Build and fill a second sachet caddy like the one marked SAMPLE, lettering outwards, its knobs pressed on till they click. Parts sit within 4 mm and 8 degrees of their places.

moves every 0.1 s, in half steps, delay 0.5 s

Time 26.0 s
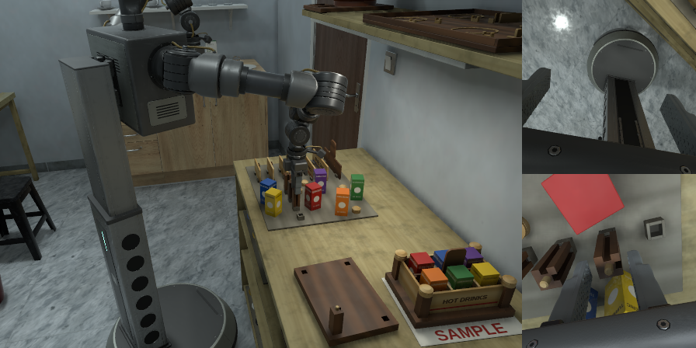C527 R522675547500600500519500402037e536574497 L427594635500600500561500421110e389498677

R500488500
R500472500
R500454500
R501442498500502500500
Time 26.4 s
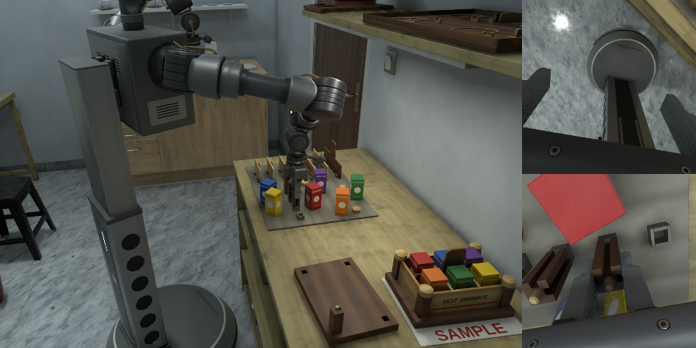C527 R522679547500600500519500402023e536577497 L427594635500600500561500421110e389498677

R503440491500508500500
R507448475500516500500
R515470450500532500500
R525488428500548500500e488480424
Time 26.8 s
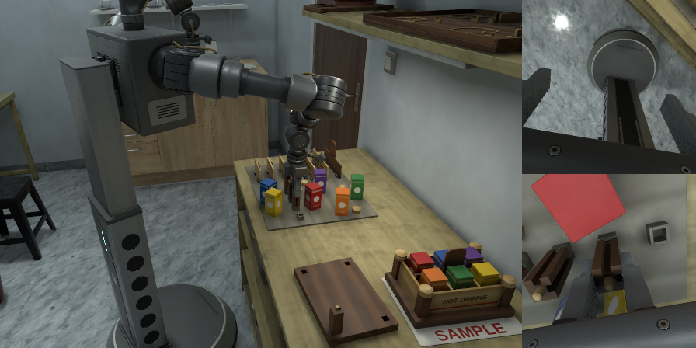C527 R522677547500600500519500402023e536576497 L428594635500600500561500421110e389498677

R530500405499562502500
R534502393499570502500
R534502387500574500500
R533502391500574500500
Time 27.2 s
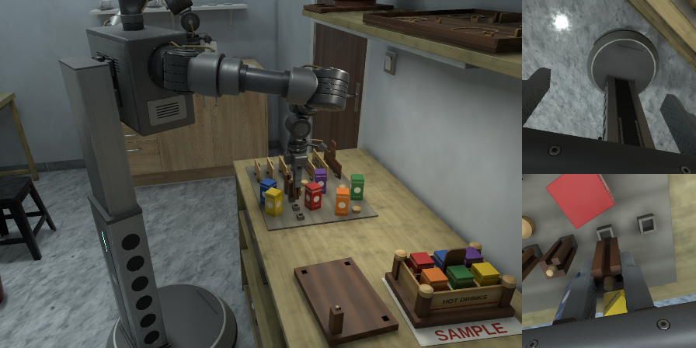C527 R523666545500600500514500401023e536569493 L427594635500600500561500421110e389498677

R533502391498574499500
R535502391498574499500
R536502390500572500500
R536502390500572500500
